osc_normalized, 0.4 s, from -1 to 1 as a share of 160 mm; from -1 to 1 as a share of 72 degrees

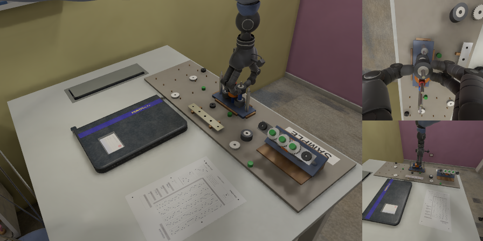R 657 -777 105, -1 1 -100, -76 65 1, 33, tips 0 -29 158, 15 26 160, -15 26 160. Base. Camera -230 -836 705, 72 25 -65, 27 -96 -7

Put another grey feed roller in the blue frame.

[-0.007, -0.003, 0.132, 0.000, 0.000, 0.000, 0.52, 0.000, -0.042, 0.008, 0.000, 0.039, 0.008, 0.000, 0.040, 0.008, 0.000, 0.000, 0.000]
